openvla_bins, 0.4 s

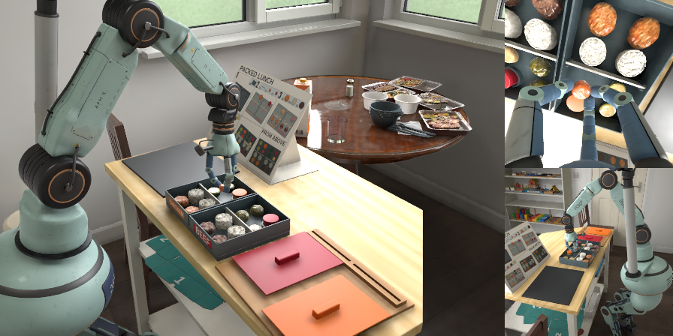R -83 44 1411, -2 95 30, -32 -29 90, 21, tips 0 -34 147, 8 6 147, -9 6 147. Base. Camera 752, 0 -89 -45

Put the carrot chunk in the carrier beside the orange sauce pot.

127 137 133 128 128 128 11 128 128 128 128 128 128 128 128 128 128 128 128
